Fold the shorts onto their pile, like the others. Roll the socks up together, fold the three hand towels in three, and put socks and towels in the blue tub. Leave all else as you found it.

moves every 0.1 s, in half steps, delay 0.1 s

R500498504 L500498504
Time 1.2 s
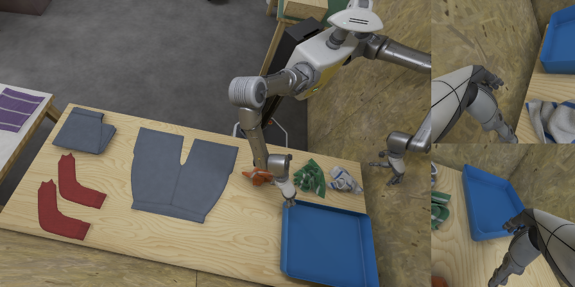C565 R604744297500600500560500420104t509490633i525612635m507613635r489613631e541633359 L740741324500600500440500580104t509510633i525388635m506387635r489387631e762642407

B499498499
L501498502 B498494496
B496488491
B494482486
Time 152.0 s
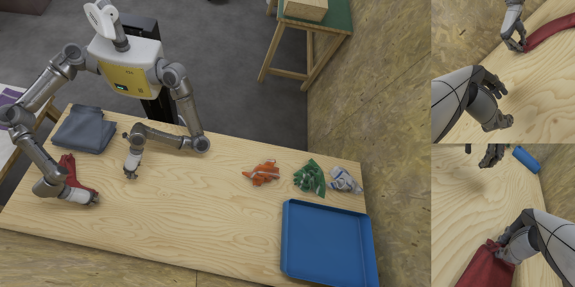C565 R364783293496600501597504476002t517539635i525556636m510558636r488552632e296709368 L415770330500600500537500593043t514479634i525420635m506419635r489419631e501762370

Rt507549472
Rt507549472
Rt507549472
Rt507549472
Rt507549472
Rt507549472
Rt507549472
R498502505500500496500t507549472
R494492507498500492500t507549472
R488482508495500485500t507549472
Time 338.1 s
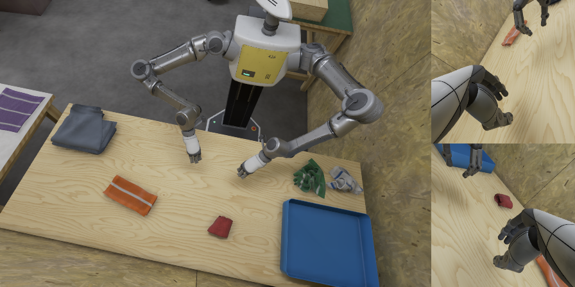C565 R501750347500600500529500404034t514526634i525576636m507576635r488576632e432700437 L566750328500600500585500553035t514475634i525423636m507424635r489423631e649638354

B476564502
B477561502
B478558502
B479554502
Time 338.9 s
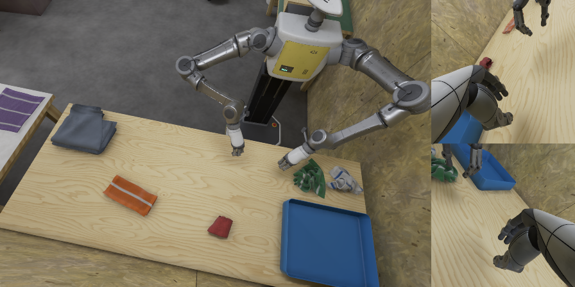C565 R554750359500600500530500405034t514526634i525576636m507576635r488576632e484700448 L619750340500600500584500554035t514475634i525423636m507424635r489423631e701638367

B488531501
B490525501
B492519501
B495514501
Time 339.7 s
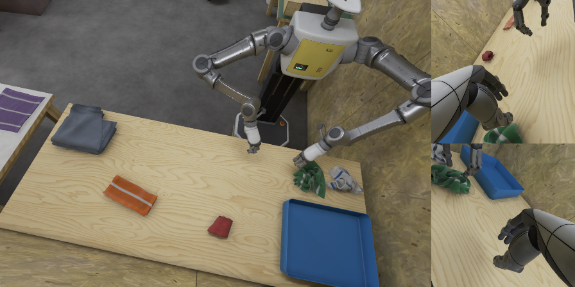C565 R572750362500600500531500405034t514526634i525576636m507576635r488576632e503700451 L638750344500600500584500554035t514475634i525423636m507424635r489423631e720638372

hold
hold
hold
hold
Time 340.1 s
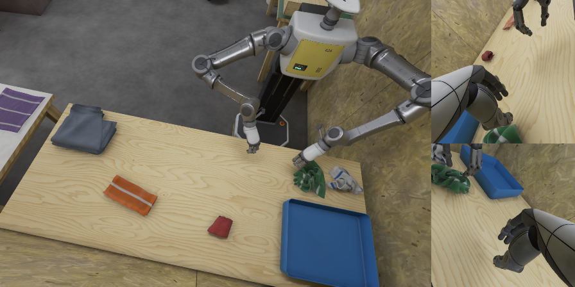C565 R572750363501600500531500405034t514526634i525576636m507576635r488576632e502700451 L638750344500600500584500554035t514475634i525423636m507424635r489423631e720638372

hold
hold
hold
hold
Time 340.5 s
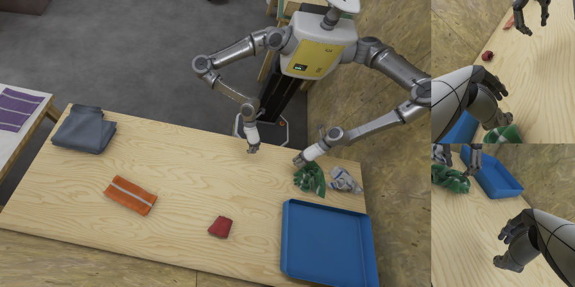C565 R572750362501600500531500405034t514526634i525576636m507576635r488576632e502700451 L638750344500600500584500554035t514475634i525423636m507424635r489423631e720638372

B506496499
B517490498
B529482496
B538476495
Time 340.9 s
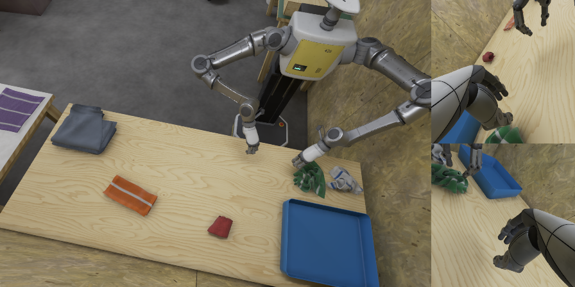C565 R567749358500600499530500405034t514526634i525576636m507576635r488576632e498700446 L633749339500600499584500554035t514475634i525423636m507424635r489423631e714638365

B543473494
B542474494
B536478494
B527484496
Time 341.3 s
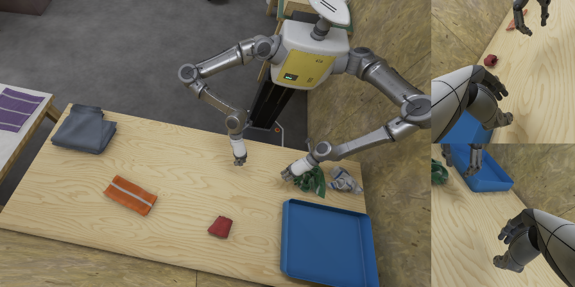C565 R552750343501600500528500404034t514526634i525576636m507576635r488576632e487700436 L617750324501600500585499552035t514475634i525423636m507424635r489423631e702638352

B514491498
hold
hold
hold
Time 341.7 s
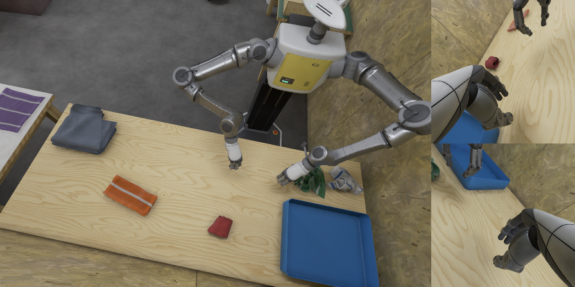C565 R548750340501600500528500404034t514526634i525576636m507576635r488576632e481700431 L613750320500600500585500552035t514475634i525423636m507424635r489423631e696637345

hold
hold
hold
hold
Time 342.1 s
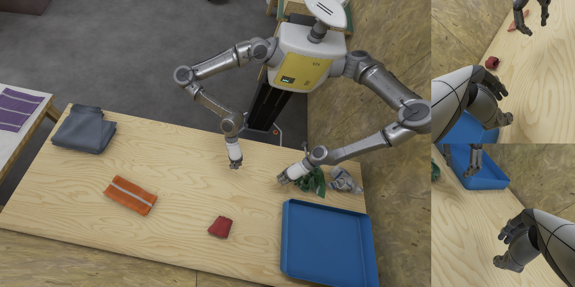C565 R548750340501600500528500404034t514526634i525576636m507576635r488576632e481700431 L613750320500600500585500552035t514475634i525423636m507424635r489423631e696638345

hold
R522494505t500499500m500501500r500501500 L510494502500506500500t500502500i500498499m500498500r500498500
R540492505500498500500t499496500i500504500m500504500r500504500 L518494500500510500500t499504500i500496499m500495500r500495500
R565490507t499495500m500505500r500505500 L530492497500516500500
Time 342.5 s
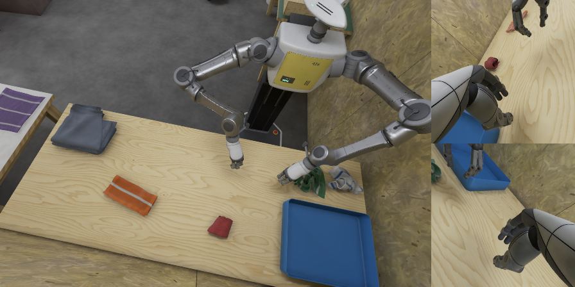C565 R551749341501600500528500404035t514525634i525576636m507576635r488577632e481701430 L614749320501600500587500550037t514476634i525423635m507423635r489422631e697637345

R581488508500496500500 L537488498500522500500
R591486510 L541486498500526500500
R590488513500496500500 L541488498501526502500
R590488513500496500500 L540490496501526502500
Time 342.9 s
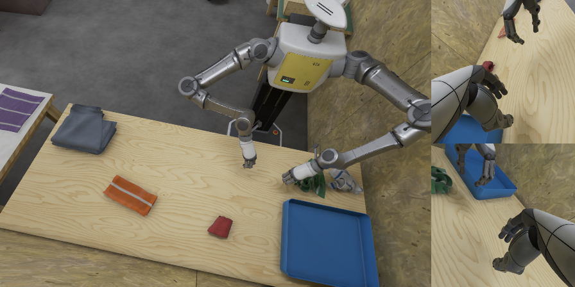C565 R567747342501600500530500405043t514521634i525580636m507581635r488582632e487708421 L621747319501600499594500535043t514479634i525419635m507419635r489418631e706638347

R590490513500496500500 L540490496500526500500
R589492511501496502500 L539492497500528500500
R589492511500496500500 L539494499500528500500
R589492511500496500500e561522438 L541494498502528499500
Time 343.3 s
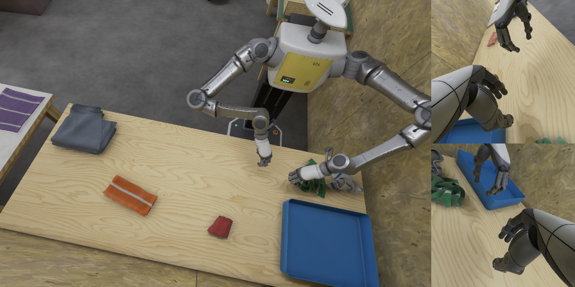C565 R586746344500600500533500406044t514521634i525580636m507581635r488582632e498715408 L629746318500600499599500515043t514479634i525419635m507419635r489418631e716641349

R590494513500494500500e564518439 L541494498502528499500
R589496511500494500500 L540494496500530500500
R589496511500496500500 L540496496500530500500
R589496511500496500500 L540496496500532500500
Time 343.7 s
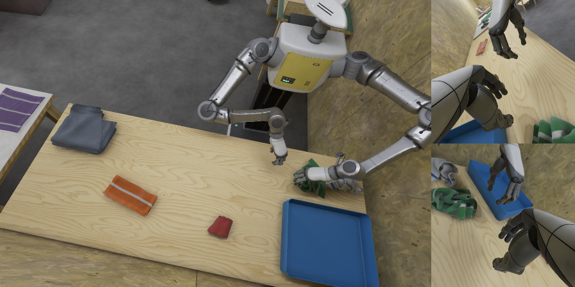C565 R605745346500600500536500407044t514521634i525580636m507581635r488582632e512720396 L638745317500600499600500494043t514479634i525419635m507419635r489418631e722644351

R587498512500494500500 L540498496502532499500
R583496512 L542498496502532499500
R580498511500496500500 L540498496500532500500
R580498511499494498500e571502467 L540498496500532500500
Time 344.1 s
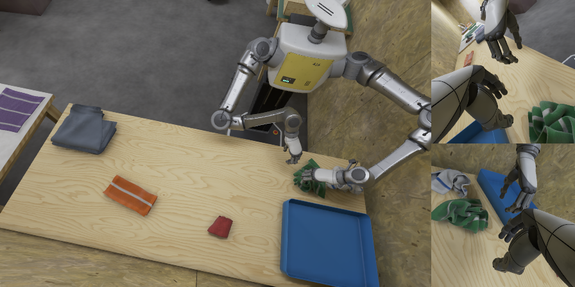C565 R624744348500600500539501408044t514521634i525580636m507581635r488582632e529723386 L647745316499600500595500470043t514479634i525419635m507419635r489418631e726647352

R582500510499494498500e570500471 L542500496500534500500
R582504510e574502474 L544504495499534498500
R584510509500496500500 L544510495501532497500
R582514510 L543514493501532497500
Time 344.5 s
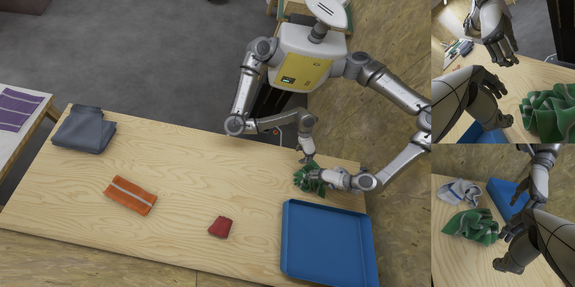C565 R641745350500600500542501409044t514521634i525580636m507581635r488582632e545724379 L657745315499600499585500447043t514479634i525419635m507419635r489418631e727650352

R580516511499496498500 L543518493499534498500
R578522510497496499500 L541522494499534498500
R575526509499496498500 L541526494500532500500
R570530509499496498500 L541530494500532500500
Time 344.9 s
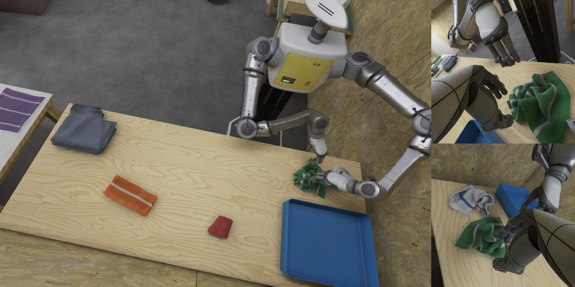C565 R661751352499600500545501411044t514521634i525580636m507581635r488582632e565726377 L668751313499600500567501426043t514479634i525419635m507419635r489418631e725656350

R563534508499496498500e550504503 L539534495501534497500
R559538508499496498500e544504504 L539536493498534496500
R554538506499496498500 L534538493499532498500
R540532505499496498500 L529532495499526498500
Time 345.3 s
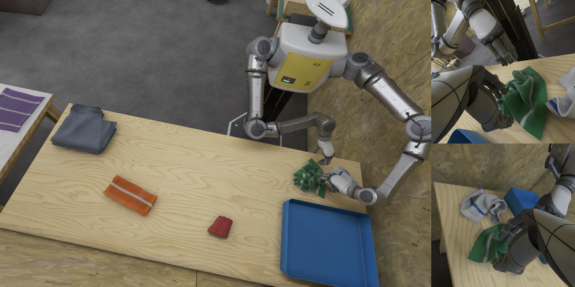C565 R673758353499600500547501412044t514521634i525580636m507581635r488582632e573727377 L675758311499600500550500413043t514479634i525419635m507419635r489418631e723661348

R527522505 L519522498499518498500
R512510503 L509510500499510498500
hold
hold
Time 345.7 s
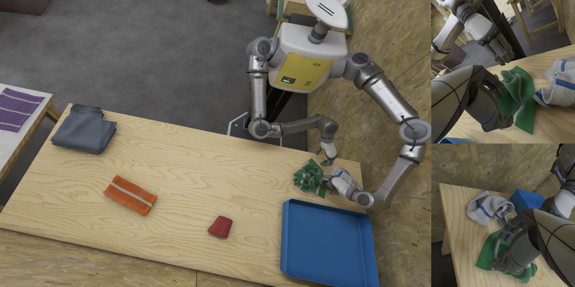C565 R679762353500600500549500413044t514521634i525580636m507581635r488582632e579728379 L679762310500600500539500408043t514479634i525419635m507419635r489418631e720665347

hold
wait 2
R496500502 L496496502
R495500503 L495496503
R495498503
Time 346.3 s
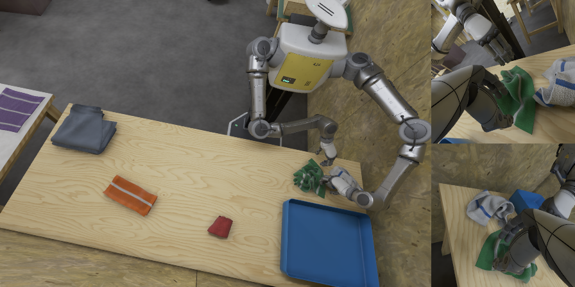C565 R678762353500600500549500413044t514521634i525580636m507581635r488582632e578728379 L679762310500600500539500408043t514479634i525419635m507419635r489418631e720665347

L497498504
hold
hold
R502508499500498500500t500499500i500501500m500501500r500501500 L501506502t500501500i500499500m500499500r500499500
R505518497500496500500 L502516499
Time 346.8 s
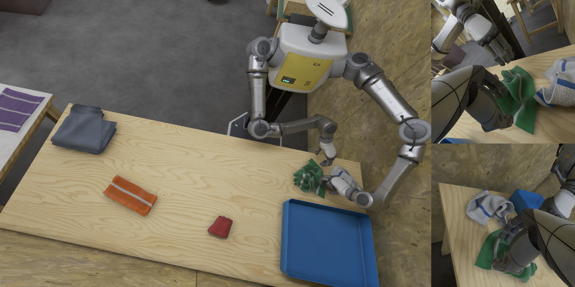C565 R678762353500600500549500413044t514521634i525580636m507581635r488582632e578729379 L679762310500600500539500408043t514479634i525419635m507419635r489418631e720665347

R510528493500494500500i500501500 L505530496500502500500
R514536491499492498500 L506538495500504500500
R512542492499490498500 L505542496500504500500
R508544494500490500500 L504542498499504498500e485554496
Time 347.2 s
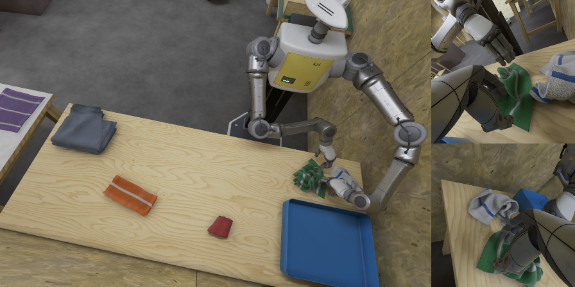C565 R680768351500600500552500415045t514520634i525581636m507582635r488582632e579730380 L680768309500600500538501407045t514480634i525419635m507418635r489418631e718670346

R504544498500494500500 L500544500
R501544502e498510510 L499544503
R499536503e497508508 L499534503
R496524502 L499524503
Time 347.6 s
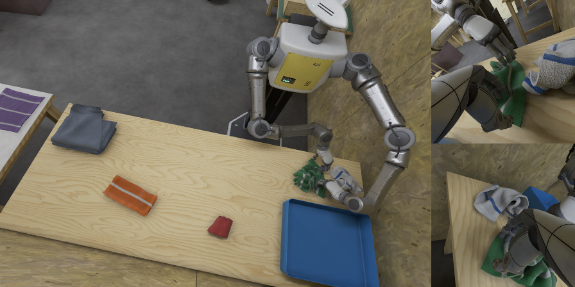C565 R682778350499600500556501417045t514520634i525581636m507582635r488582632e579732382 L681778308500600500536500407045t514480634i525419635m507418635r489418631e715680346

R497510504 L499512503
hold
R499500503
hold
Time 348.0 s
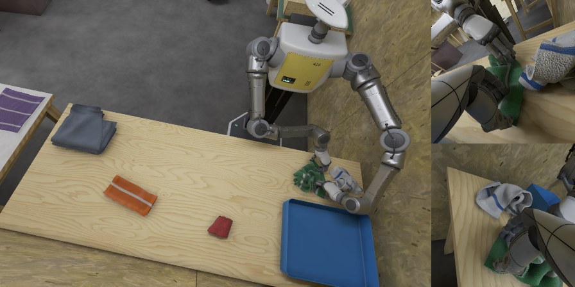C565 R681781351500600500556500417045t514520634i525581636m507582635r488582632e579733383 L681782308500600500536500407045t514480634i525419635m507418635r489418631e714683346

hold
R499500503 L499498503
R499502503 L499500503
hold
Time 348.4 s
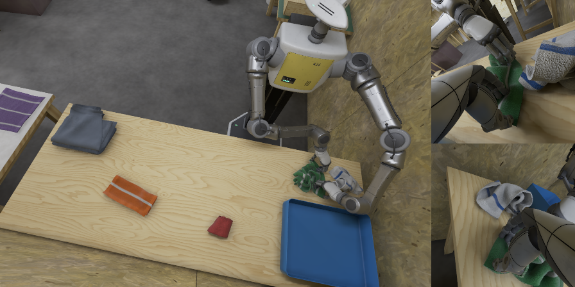C565 R682782351500600500556500417045t514520634i525581636m507582635r488582632e579733383 L681782308500600500536500407045t514480634i525419635m507418635r489418631e714683346

R498502501
L497500504
R499502503r500500499
R499502503 L499500503
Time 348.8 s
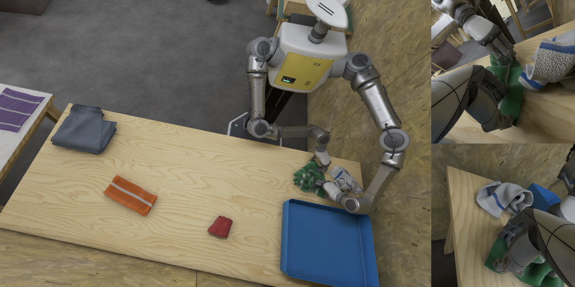C565 R682783350500600500556500417045t514520634i525581636m507581635r488582631e579733383 L680782308500600500536500407045t514480634i525419635m507418635r489418631e714683346

L499500503
R497502504 L499502503
Rr501500500
R498502501 L499500503
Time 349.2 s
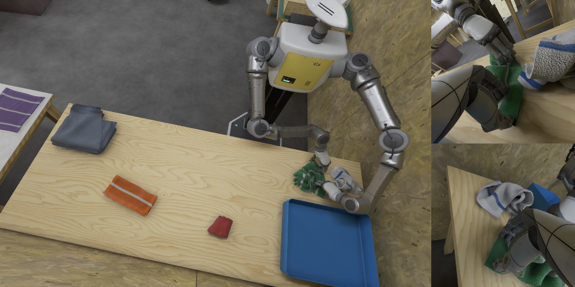C565 R682783350500600500556500417045t514520634i525581636m507581635r489582631e579733383 L681783308500600500536500407045t514480634i525418635m507418635r489418631e714684346

R498504501 L499500503
Rr500500501 L499502503
hold
Rm499501502 Li500500501
Lt500501501
hold
Rm500502501r499500500 Li500499500
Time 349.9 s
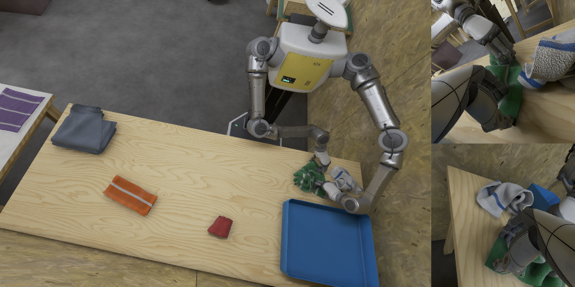C565 R682783351500600499556499417045t514520634i525581636m506581636r489582632e579733383 L681783308500600500536500407045t514480635i525419636m507418635r489418631e714684346

Rt501503500i500497500m500498501r499498500 Lt500498500i500503500m500501501r500502500
Rt501506500i500494500m500495500r500495500 L499502503t501495500i500506500m500504501r500505500
Rm500494500r500495500 L497502504t501494500m500505500r500505500
Rt501506500i500494500m500494500r500495500 L498502505t501494500i500507500m500506500r500505500
Rt501505500i500494500m500495500r500494500 L498504505t501495500i500507500m500506500r500505500
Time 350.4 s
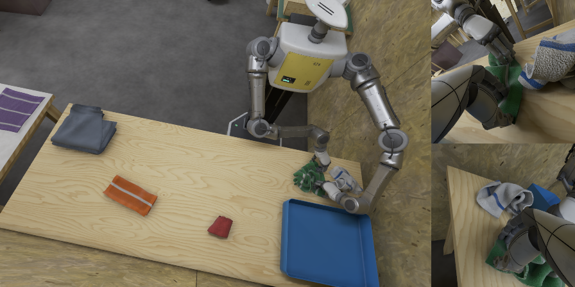C565 R682783350500600499556499417034t514526635i525575636m506576635r488577632e579733383 L680783309500600500536500407035t514475635i525424636m507423635r489423631e714684346

Rt501505500i500494500m500495500r500495500 Lt501495500i500507500m500505500r500505500
Rt501505500i500494500m500495500r500494500 L500502504t501494500i500507500m500505500r500505500
Rt501505500i500494500r500494500 L500502504t501494500i500508499m500505500r500505500
R499504503t501505500i500494500m500496501r500494500 Lt501494500i500508499m500505500r500505500
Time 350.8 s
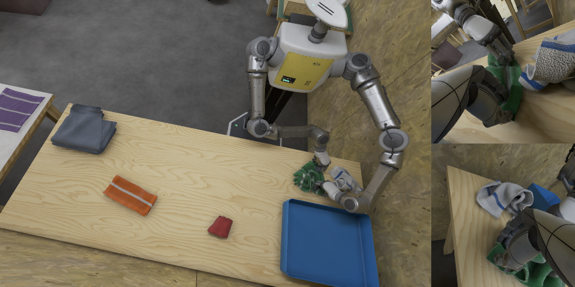C565 R682783350500600499556500417022t515531635i525568636m506571635r488571632e579733383 L680783309500600500536500407023t515470635i525431636m507429635r489429631e714684346

Rt501505500i500493500m500496501r500494500 L497504504t501494500i500508499m500505500r500505500
R497504504t501505500i500493500m500496501r500494499 L498504505t501494500m500505500r500505500
Rt501506500i500493499m500495500r500493499 L498502505t501494499i499507499m500505500r500505500
Rt501506500i500492499m501500500r500494499 Lt501494499i499501499m500505500r500505500
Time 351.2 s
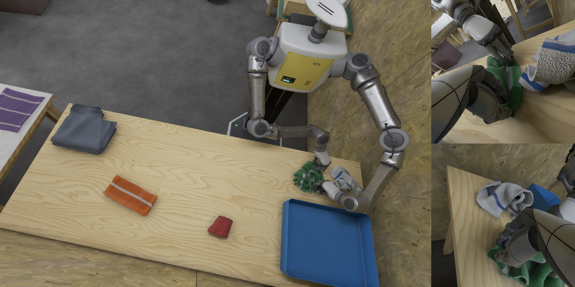C565 R682783350500600499556499417013t516536635i525562636m506568636r488566632e579733383 L680783310500600500536500407013t516465635i526436636m507434635r489435631e715683346

Rt501506500i500493500r500495500 L499504503t501494499m500505500r500505500
Rt501507499i500493499m500501500r500494500 L497504504t501496500m500505500r500505500
Rt502509499i499493498r500494500 L498502505t501496500m500505500r500506500
Rt502520493i497489496m500495499r500493499 Lt501496500m500505500r500506500
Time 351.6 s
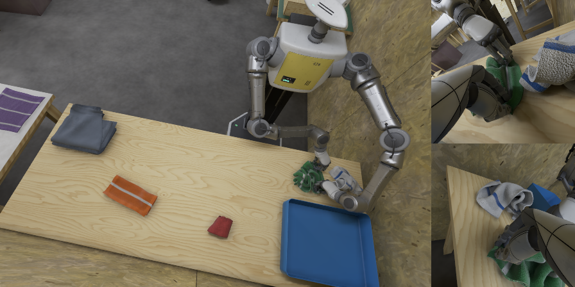C565 R682783350500600499556500417008t516538636i526556636m506567635r488561632e579733383 L680783310500600500536500407006t517460635i525436635m507440636r489442632e715683346

Rt505536483i494480491m500490497 L499502503t501495500m500506500r500506500
Rt507548472i492472486m499486495 Lt501494499m500501499r500505500
Rt507545473 Lt501489497i499505499m499505498r500499499
Rt506544474r501497499 Lt503471488i498515495m499510495r500499499
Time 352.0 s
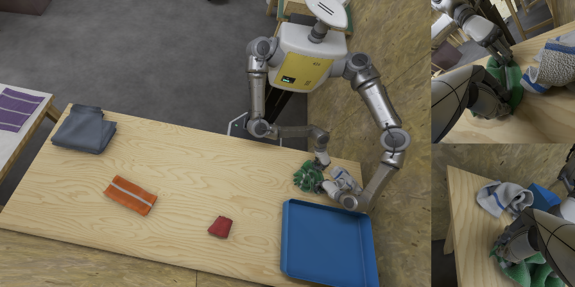C565 R682783350500600500556500417000t517543634i527556636m506560633r488557632e579733383 L680783310500600500536500407005t517459635i525436635m507440636r489447632e715683346

Rt506545473i491472485m500492496r501497499 L499502503500500500500t506458477i497523490m499516493
R497506504t506545473r500497500 Lt506455473i497523489m499517492
Rt506545474 Lt506456473
Rt506544474 Lt506456474
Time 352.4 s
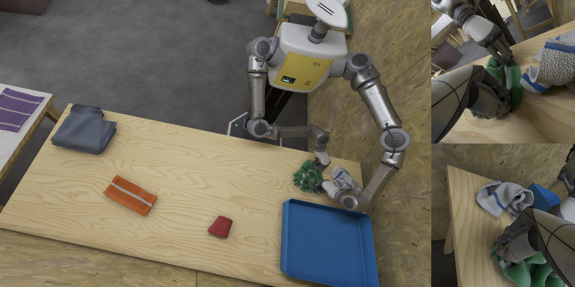C565 R681783350500600500556500417000t517544634i527556636m506560633r488556632e579733383 L679783310500600500536500407000t517456634i526440634m509440636r489446631e715683346

Rt506544474 Lt506457474
Rt506544474 Lt506456474
R497502504t506544474 L499498503t506456474i497522489
R494490505500502500500t506544474 L495486504500496500500t506456474
R486476507500504500500t506544474 L489470505500492500500t506456474
R473452508502504499500t506544474 L480450509500490500500t506456473
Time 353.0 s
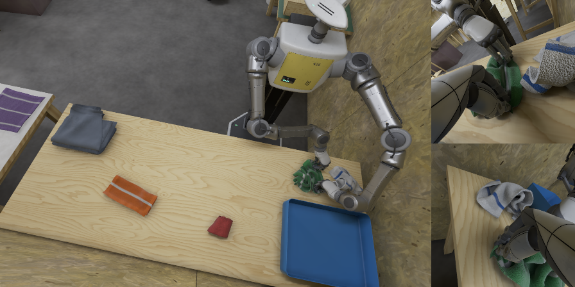C565 R681782351500600500556500417000t517544634i527556636m506560633r488555632e578733383 L679782311500600500538500407000t517456634i524440634m510440636r489446631e717680346

R464434508t506544474 L475434512500488500500t506456473
R458434509499498498500t506544474 L474432510500478500500t506456473
R455440508497494499500t506544474e455476479 L478438510503470501500t506456473
R451442508496492500500t506544474e448472478 L479442512503470501500t506456473
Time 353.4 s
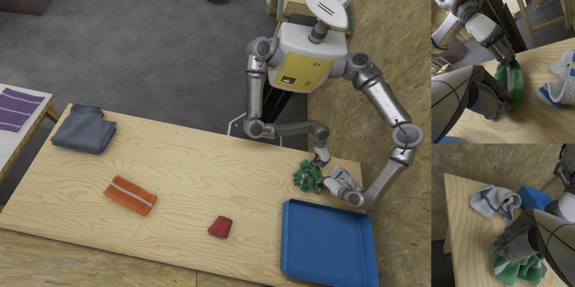C565 R674771352501600500555499416000t517544634i527556636m506560633r488554632e572732381 L675770312500600500547500412000t517456634i524440634m510440636r489446631e720672347

R446440508497492499500t506544474 L478442510503472501500t506456474
R442440508500492500500t506544474 L477440513503474501500t506456474
R442440508498492501500t506544474 L477440513503476501500t506456474r500501500
R442440508498492501500t506544474 L476440514504476503500t506456474
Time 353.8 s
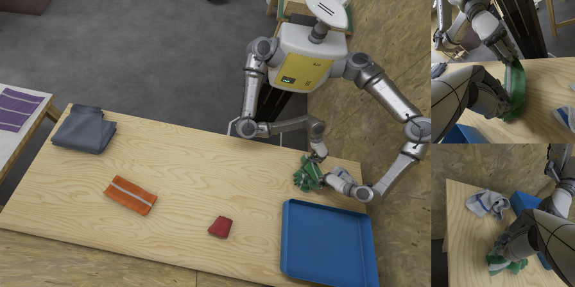C565 R664759353502600498560497420000t517544634i527556636m506560633r488554632e560727378 L670758314500600502564502423000t517456634i524440634m510440637r489446631e727664350

R442442508498492501500t506544474 L476442516504476503500t506456474m495518491
R439442507498494501500t506544474 L476442516503478501500t506456474e511464510
R439442507499494498500t506544474 L476442516503478501500t506456474i497523489e510462511
R439442507499490498500t506544474 L473442517503474501500t506456474
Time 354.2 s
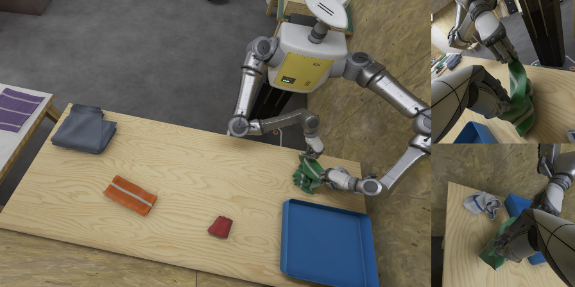C565 R651747354502600496564496423000t517544634i527556636m506560633r488554632e548721376 L666746317498600504576504436000t518456634i524440634m511440637r489447631e731655353

R438442505497488499500t506544474e431456499 L472444520504472503500t506456474
R438444505497488499500t506544474e429454505 L473444522504472503500t506456474
R438446505498488496500t506544474e428456512 L473444524504472503500t506456474
R437446503500488496500t506544474 L471444527504474503500t506456474
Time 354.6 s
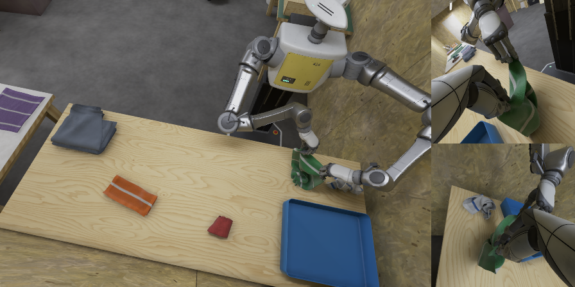C565 R638735355504600494569493428000t518544634i527556636m506560633r488554632e534713376 L660734320497600505588506452000t518456634i524440635m510440637r489447631e735647357

R437444503498488496500t506544474 L469446528502474504500t506456474
R437444503499488498500t506544474 L468446531502474504500t506456474
R437448503499488498500t506544474 L468446531504474503500t506456474
R435448502498488496500t506544474 L468446531504472505500t506456474
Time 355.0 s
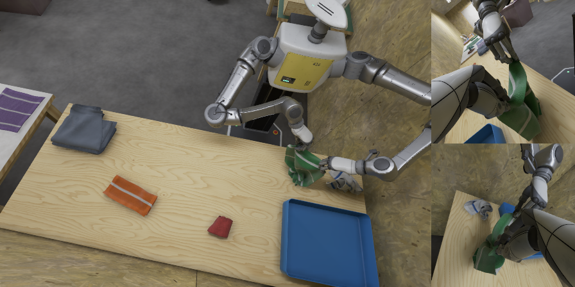C565 R625723355507600494575490435000t518545634i527557636m506560633r488554632e518703380 L653723326493600506595508470000t518455634i524440635m510440637r489447631e740640362

R434448500498488496500t506544474e435470541 L467448533504470505500t506456474
R436448499500486496500t506544474e463526544 L463448535502470504500t506456474
R436450501500486496500t506544474e472538544 L463448533502468504500t506456474
R434452500500486496500t506544474e459502544 L461450534504470505500t506456474
